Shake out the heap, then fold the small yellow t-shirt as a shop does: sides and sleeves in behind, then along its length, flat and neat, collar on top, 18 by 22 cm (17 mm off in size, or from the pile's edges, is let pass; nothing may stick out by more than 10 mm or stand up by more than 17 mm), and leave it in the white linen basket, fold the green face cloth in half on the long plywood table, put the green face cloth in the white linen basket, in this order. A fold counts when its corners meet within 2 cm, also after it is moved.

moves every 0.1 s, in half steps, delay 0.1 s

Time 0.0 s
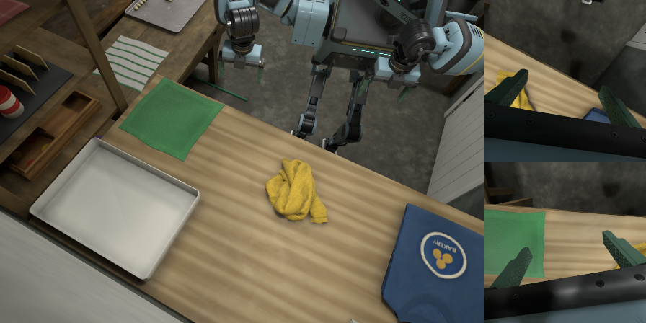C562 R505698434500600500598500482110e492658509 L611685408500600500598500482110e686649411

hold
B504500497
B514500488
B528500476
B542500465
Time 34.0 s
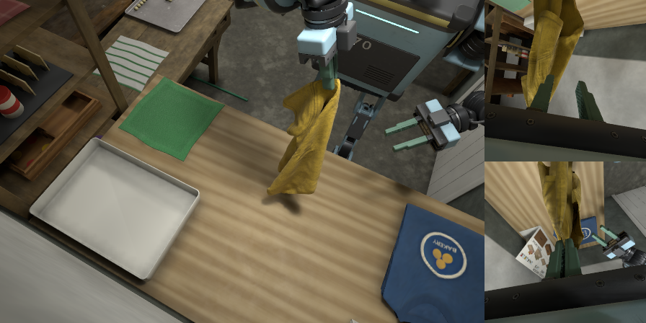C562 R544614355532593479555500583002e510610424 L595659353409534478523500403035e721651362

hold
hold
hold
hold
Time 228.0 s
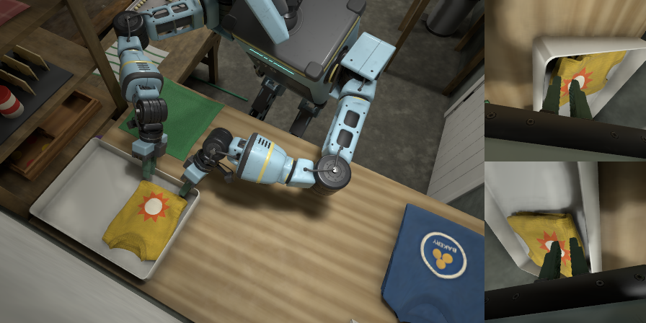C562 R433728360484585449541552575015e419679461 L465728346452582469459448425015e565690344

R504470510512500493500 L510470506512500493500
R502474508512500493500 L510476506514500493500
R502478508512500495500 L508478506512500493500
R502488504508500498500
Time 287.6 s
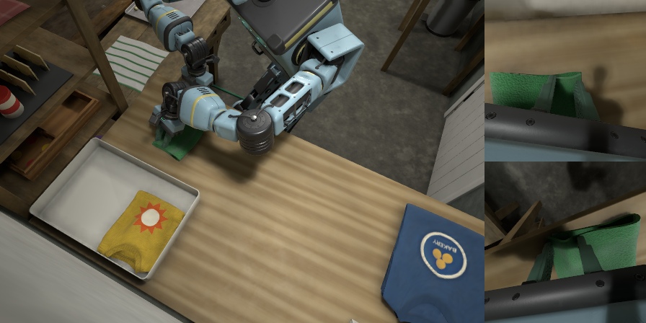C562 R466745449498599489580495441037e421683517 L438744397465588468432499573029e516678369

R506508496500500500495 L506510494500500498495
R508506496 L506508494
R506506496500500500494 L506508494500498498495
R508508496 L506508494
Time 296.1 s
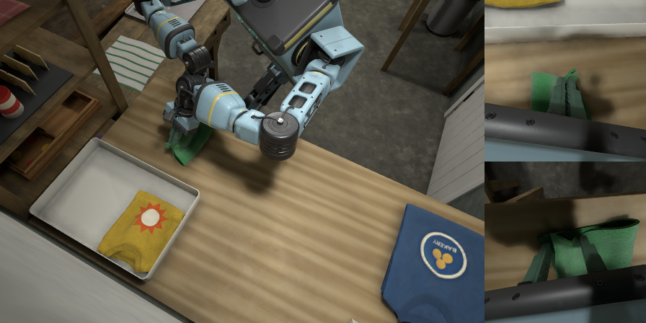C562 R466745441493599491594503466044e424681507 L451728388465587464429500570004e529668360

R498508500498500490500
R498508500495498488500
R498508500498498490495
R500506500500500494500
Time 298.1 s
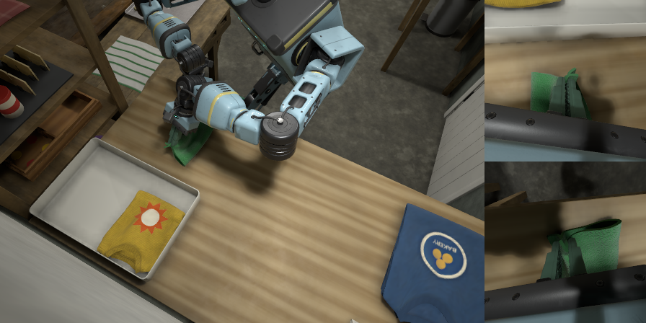C562 R469745439508599486594488468010e423686511 L451728388465587464429500570004e529668360

R504506500500500500495
R502506500500500500495
R502504500502500500495
R504498502
R506490502502502500500
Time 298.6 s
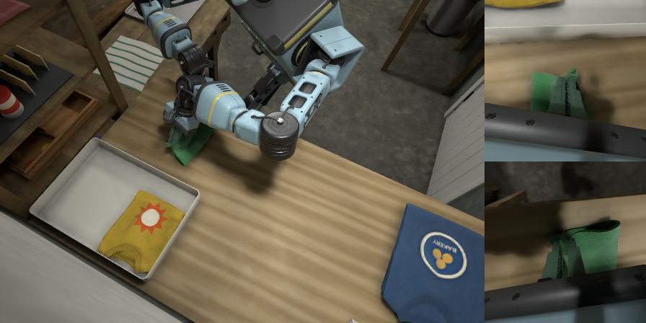C562 R469745439507599486594488468009e423686511 L451728388465587464429500570004e529668360

R508484502500504502500
R508482500500504502500e504480490
R506482500500504502500
R506482500502504502500 L500500500
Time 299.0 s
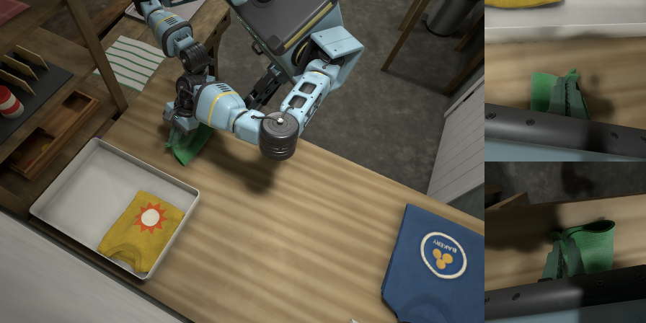C562 R471742439506599486593489466009e423683510 L451728388465587464429500570004e529668360

R506480502502504502500
R506482500500504502500
R504488500
hold
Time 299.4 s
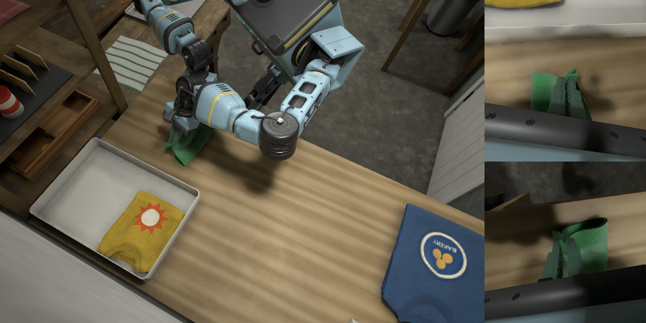C562 R472738439505599487592491463009e424680508 L451728388465587464429500570004e529668360

hold
hold
R504492502500502502500 L502496498
R508482502 L504492498
R510474502500504502500 L506490498
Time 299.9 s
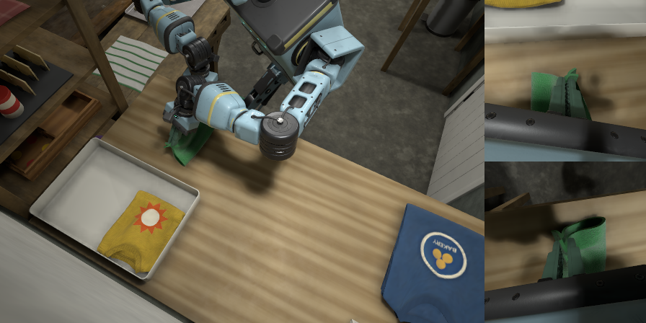C562 R473737439504599487592491462009e424679508 L451728388465587464429500570004e529668360

R512472503 L506488498500498500500
R514472503500502502500 L506486496
R514470501500502502500 L508486496500498500500
R514468501500504502500 L508486494
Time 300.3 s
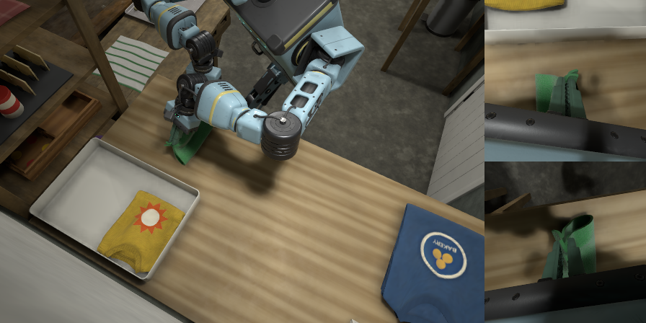C562 R475731440503599486592492461009e424676506 L453725388465587464428500570004e531666360

R512468501 L508484494
R510468500 L510480496500498500500
R510466498498500500500 L514478493500496502500
R512466497 L516474491498496502500
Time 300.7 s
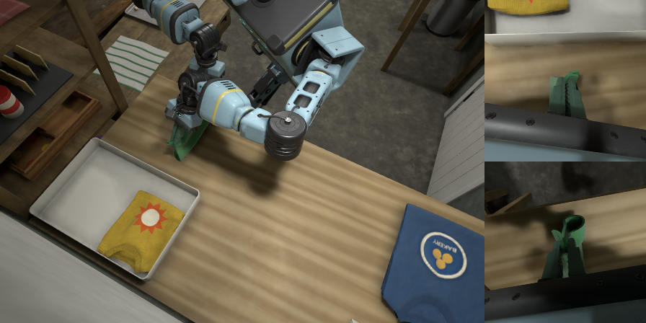C562 R478724440501599486591493459009e425672505 L455722387466587464428500569004e533665359

R510466498 L518472491498496500500
R510466498500502502500 L518470491498496500500
R508468496498502502500e508472494 L516472491e520480495
R508470496 L512472491500498502500
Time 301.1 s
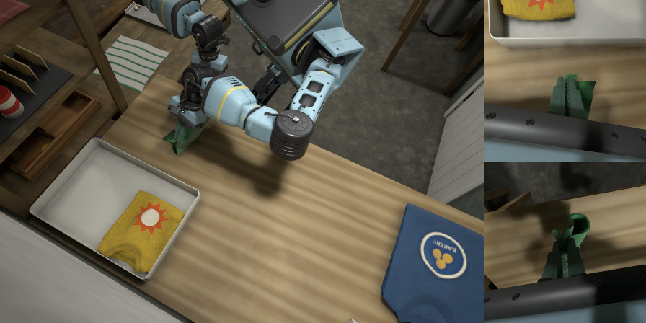C562 R480717439501599485591493459009e427668503 L458716385466586462426500567003e536662358

R508472494 L510474492500496502500
R506474492 L510474492
R506474492 L508474490498498500500
R506476492498500500500 L508476490498498500500
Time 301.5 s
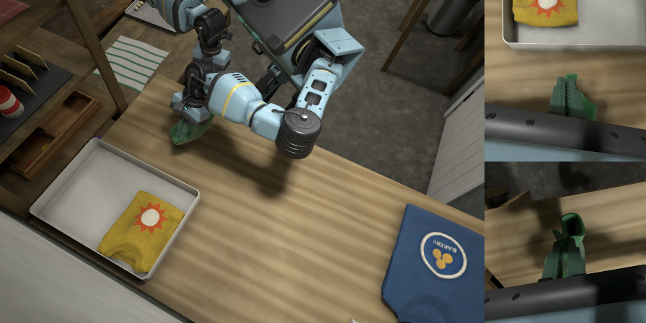C562 R482710438501599484591493459009e428663502 L461710383465586461425499566003e540659357

R504478490 L506476492498496500500
R502480490498500502500 L504480492
R502484492 L502484494
R502490496 L502490496500498500500
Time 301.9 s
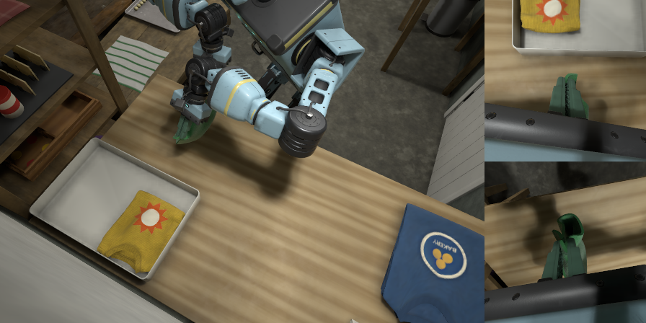C562 R483705436500599483591493459009e430661500 L462705381466585460424500564003e541657357

hold
hold
hold
hold
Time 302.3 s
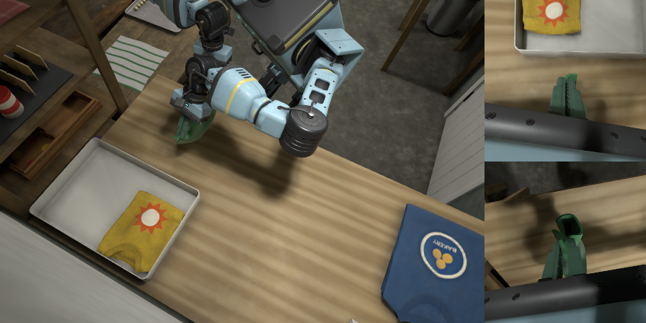C562 R483704435500599483591493459009e430660500 L462703381466585460423500564003e542656357

hold
hold
hold
hold
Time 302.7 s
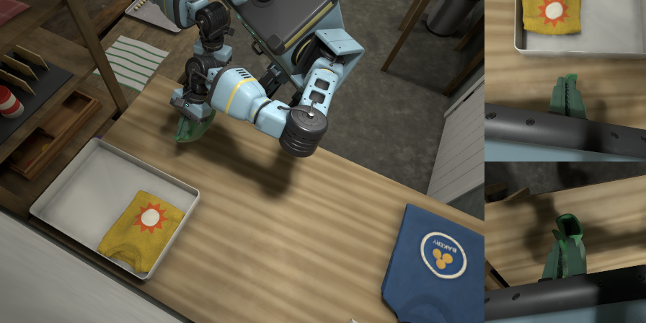C562 R483704435500599483591493459009e430660500 L462703381466585460423500564003e542656357

hold
hold
hold
hold
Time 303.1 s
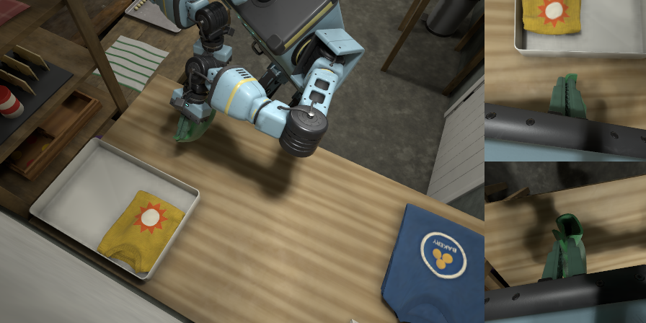C562 R483704435500599483591493459009e430660500 L462703381466585460423500564003e542656357

hold
hold
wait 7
R492488496500502500500 L490488496
R484476493 L480476495500502502500
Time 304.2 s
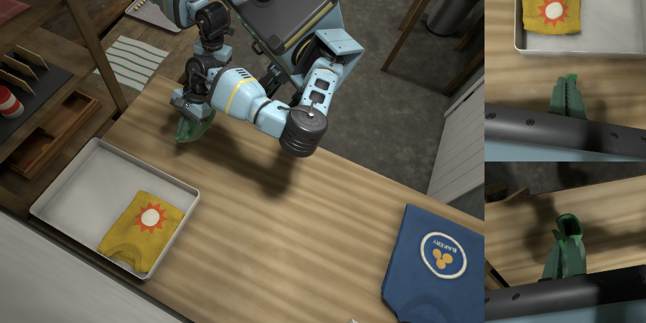C562 R483704435500599483591493459009e430660500 L462704381466585460423500564003e542656357

R480468491500504500500 L472468493500504502500
R477466489 L468466493498504500500
R475466489500504500500 L468468493
R473472489500504500500 L468472493500502500500
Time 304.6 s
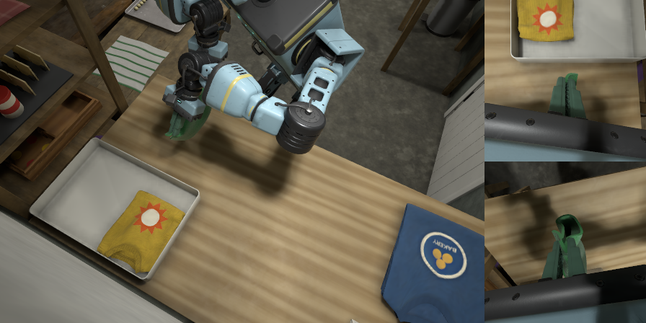C562 R479698434500599483590493458009e430657501 L457697379465585460425500566003e539654358

R475476489 L468476491e485484513
R475480489500504500500 L468480491500502502500
R475482489 L468482491
R475484489 L466486492500502500500
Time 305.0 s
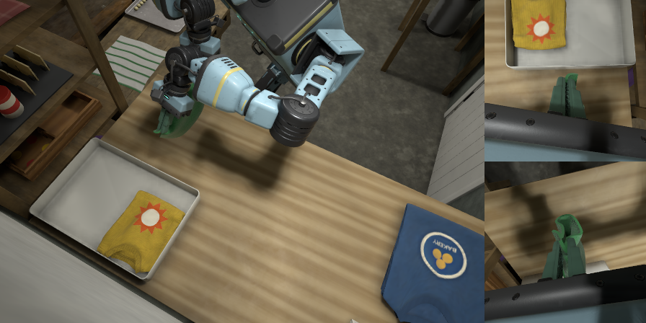C562 R473693432499599483589493455009e430656502 L450692378465585461425500567003e535651361

R475486489498502502500 L466488494
R475488489498504502500e500490506 L468488493
R480490491500504500500e502488504 L474488493
R484492493e500494504 L480492495
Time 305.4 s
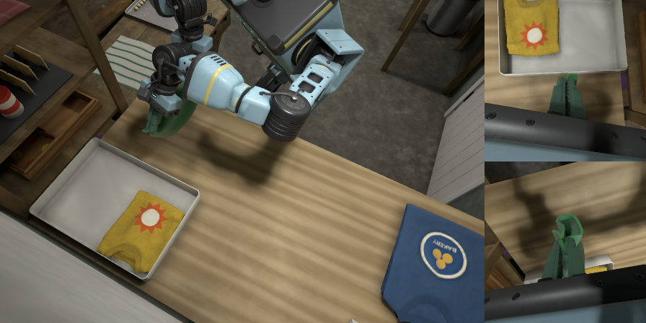C562 R468690429499598483589493454009e430654503 L442689376464585461426500567003e530651364

R490496496 L488496497498502500500
hold
R500498500
hold
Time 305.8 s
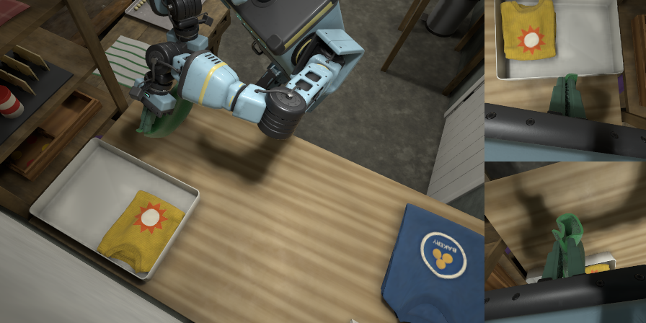C562 R465689428499599483588493453009e430654503 L439688376464585461427500568003e528651365

hold
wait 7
R498508500 L498508498
R498516498 L496516498
R496522498 L496522498
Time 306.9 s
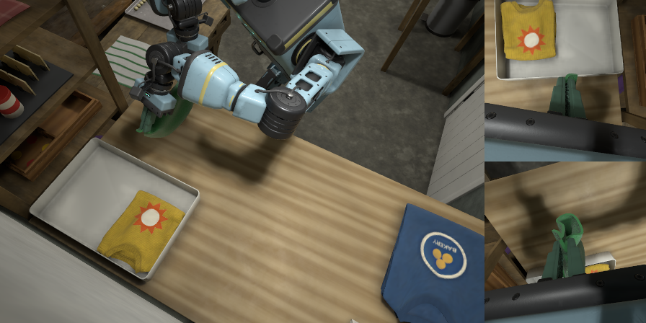C562 R465689428499599483588493453009e430654503 L439688376464585461427500568003e528651365

R496524496 L496524498
R496526498 L496526498
R498524498 L498526498
R502524498 L502524496502500500500
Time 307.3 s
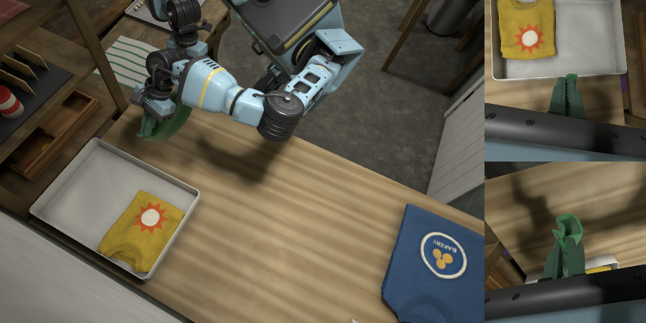C562 R465694428499599483588493453009e429657503 L439693375464585461427500568003e528653365

R508522496500500500500 L508524496502498500500
R516522493 L516524493
R522522491500498500500 L522524491502498498500
R528522491 L526522489502498498500
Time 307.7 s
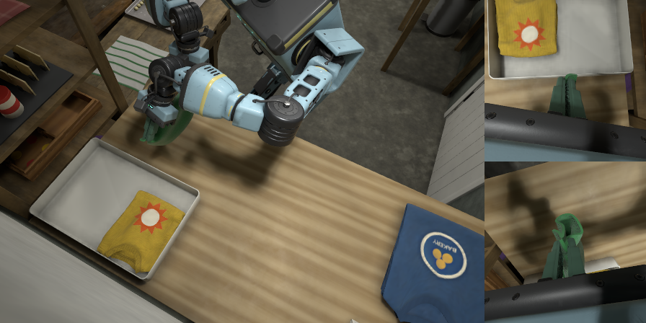C562 R466699427499599483588493453009e429659502 L440699374464585461426500567003e529656363

R530522489500498500500 L529524487e527502485
R530524489 L533524486502498500500e527504485
R530524491500498500500 L533522486502496498500
R528524493 L532522489
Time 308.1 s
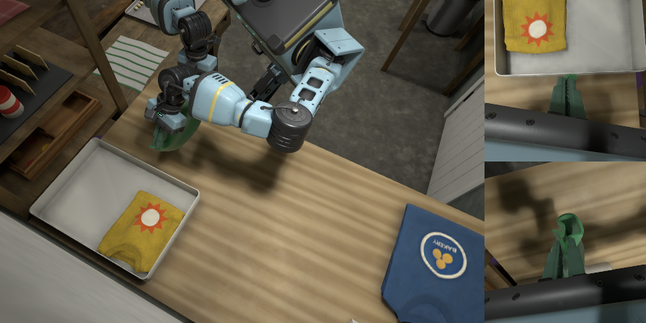C562 R472704424499599483589493455009e431661497 L446704372466586462425500566003e534658360

R524522493500498500500 L530522491502498498500
R520524499500498498500 L530522495
R520528503500498498500 L530520499502496498500
R520530507500496500500 L530520503502496498500
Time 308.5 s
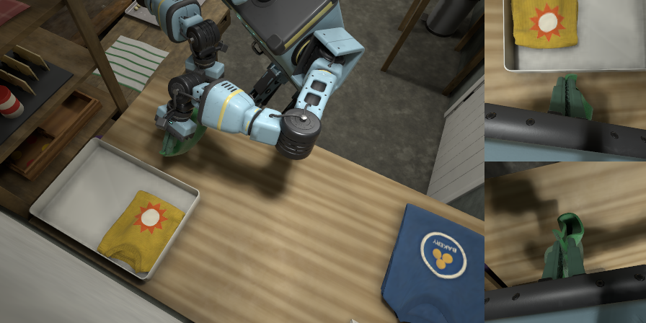C562 R477709423499599483590493456009e432664494 L453708370467587463424500565003e540660357

R519530511 L530518505502496498500
R517526511500498500500 L528516505502496498500
R514520509500498500500e498502500 L522514505
R508512506 L514508503502498498500
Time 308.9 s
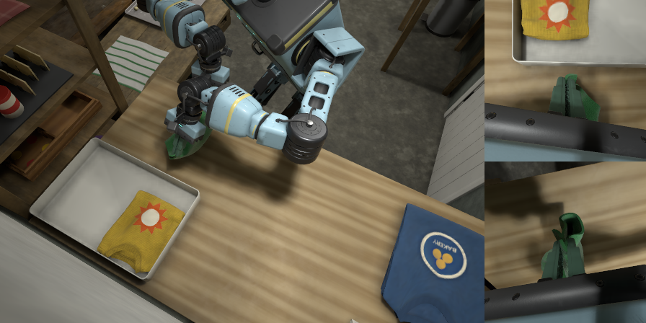C562 R481716425499599483591493458009e432667493 L459712370470588463422500563003e544662355

R502504502500498500500
hold
hold
hold
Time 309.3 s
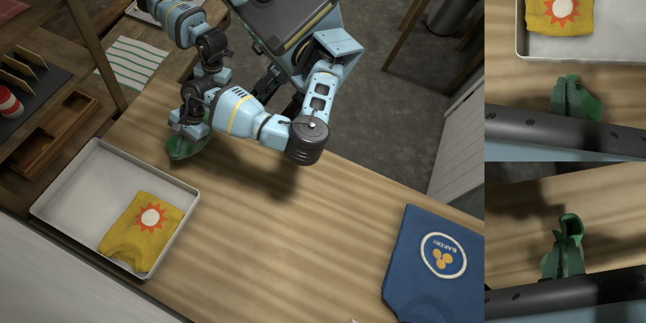C562 R482717425500599483591493459009e432667493 L461713371471588463422500562003e545663354

hold
R504508502504504506500 L508504500
R506518504511510512500 L518510499502500498500
R508526504513512513500 L524512499504500498500e522500493
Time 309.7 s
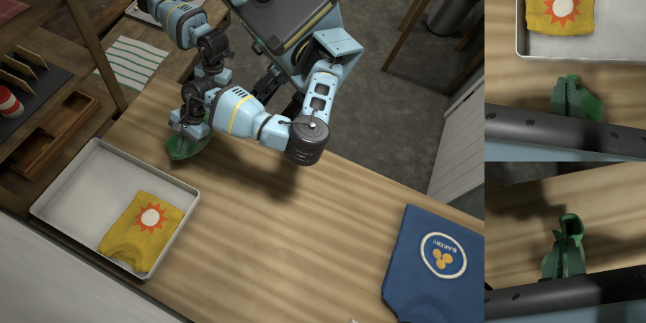C562 R483718426497599485590496457009e433667492 L462714371471588464422500563003e545663354

R510528504513512513500 L528512499
R510528504513512513500 L528514501502500498500
R510530504513512513500 L530516499504500496500
R510530506511512514500 L528514501
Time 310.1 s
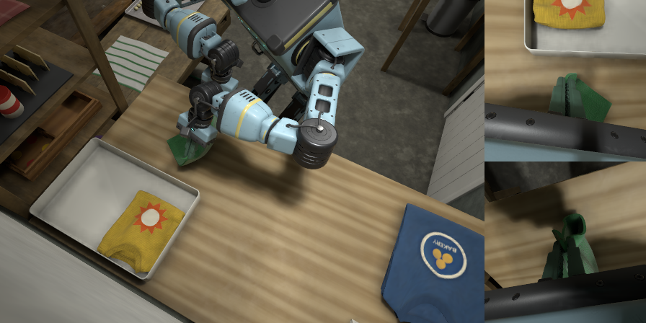C562 R485725426486599496586510450008e439666485 L468717371472590466422500563003e550664353

R510530506511510514500 L528514501504498498500
R510528506510510510500 L528516503
R510530506510510506500 L528518505502500498500
R510530506508508504500 L526518507502500498500
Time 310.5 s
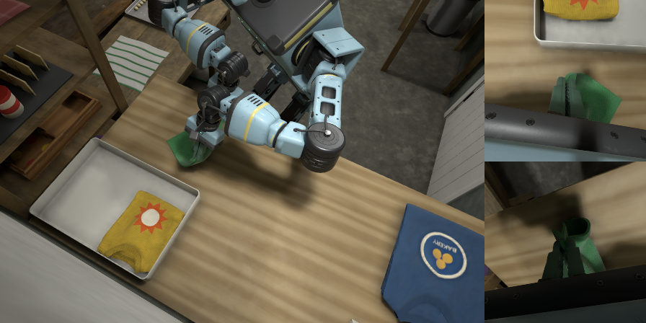C562 R488731427479598505581521445008e444667479 L474720371474591468422500562003e555665351

R510530506508508502500 L526518507504500498500
R510528508508506502500 L526518507504500498500
R508526506506508504500 L526518507502500498500
R508524506506508504500 L522514507502500498500
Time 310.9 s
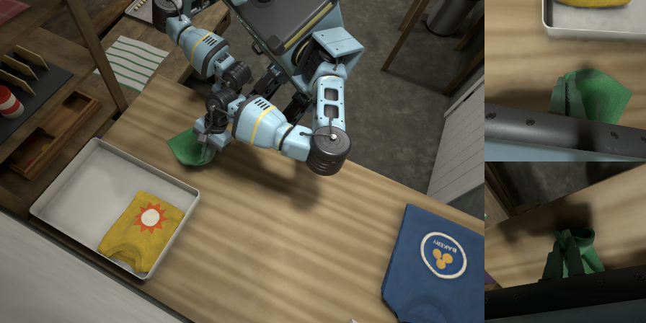C562 R490737429477597512577525442008e447671475 L480724373475592470422499563003e559668350

R506518504508506504500e513522487 L518512505504500496500
R504510502506504502500 L510508504
hold
hold
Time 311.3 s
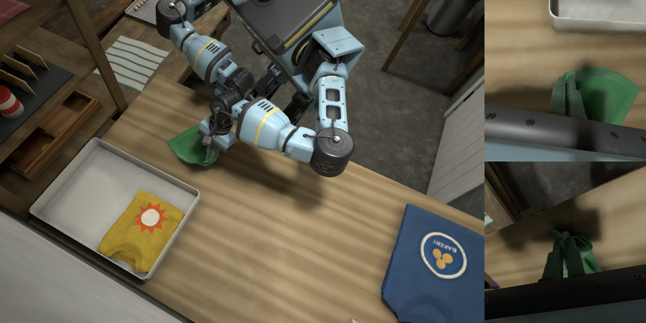C562 R491741429476596517574529440008e450675473 L483726374477593471422500563003e561669350

L500498500
hold
hold
L488500505500504502500
L474500509500510502500
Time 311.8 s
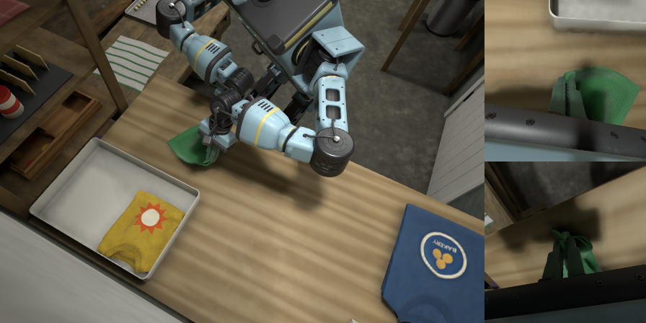C562 R491741429476596517574529440008e450675473 L483726374477593471422500563003e561669350

L466500512500512500500
L462500512500512500500
L463500516500512500500
L465500516500514500500e468494507
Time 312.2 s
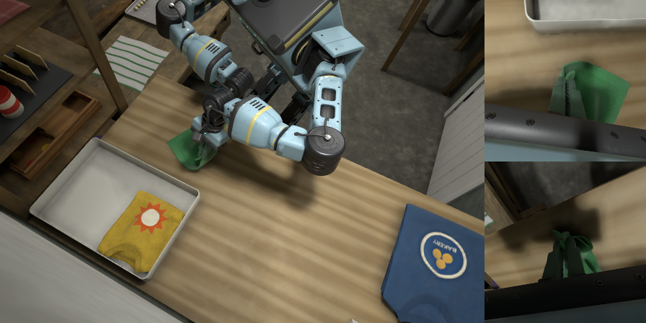C562 R491741429476596517574529440008e450675473 L476726376474593473428500570003e556669350

L467502516500514502500e472494507
L469502517502514502500e478498505
L471502519502514502500e478502505
L471502519502514502500e480500505
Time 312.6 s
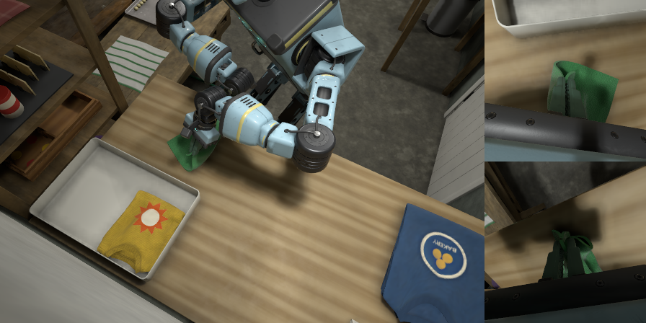C562 R491740429476596517574529440008e450675473 L469726380471593477435499576003e550668352

L471504517502514502500
L471504517502514504500
L471508521504514504500
L471510523504514502500
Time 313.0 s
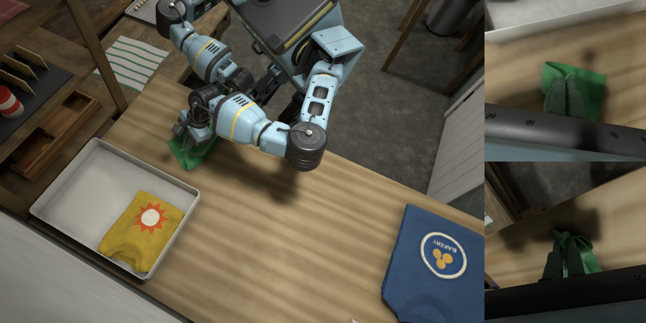C562 R491741429476596517574529440008e450675473 L462727384467593481444496583003e545668353

L471514523504514502500
L471518525504514504500
L475520525504516504500
L477520525504516502500
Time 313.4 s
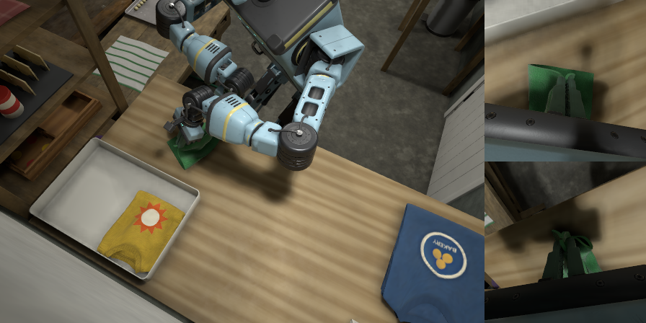C562 R491741429476596517574529440008e450675473 L456731389464592488453493588003e541671354

L479522523502512502500
L481524523502510502500
L483528521500510502500
L485528519500510500500
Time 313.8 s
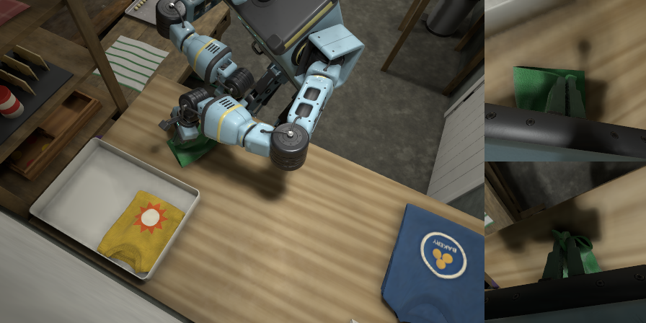C562 R491741429476596517574529440008e450675473 L452736394462592493461491592003e536674356

L489526519502510500500
L491520514502510502500
L494512506
hold
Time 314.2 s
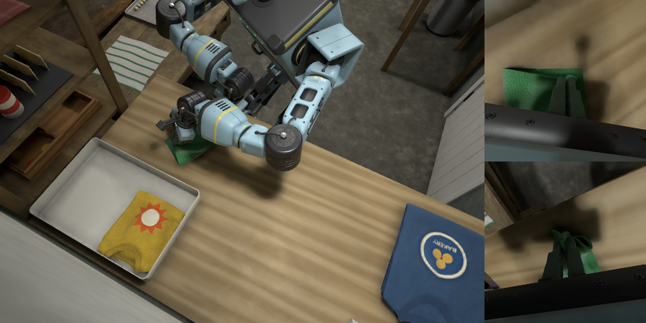C562 R491741429476596517574529440008e450675473 L449741398461592496467490594003e533677357

hold
hold
L492502502496498498500e482492509
L482506505494494496500e467490518
L478510507492492496500
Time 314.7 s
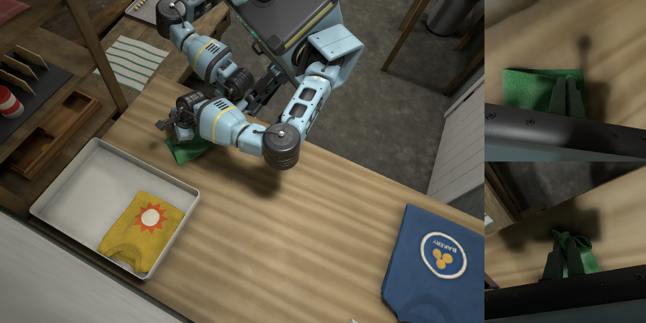C562 R491741429476596517574529440008e450675473 L448741398462592494466492594003e532677358

L480508503492492496500
L490510502492494496500
L498508500494494498500
L502510498494496498500
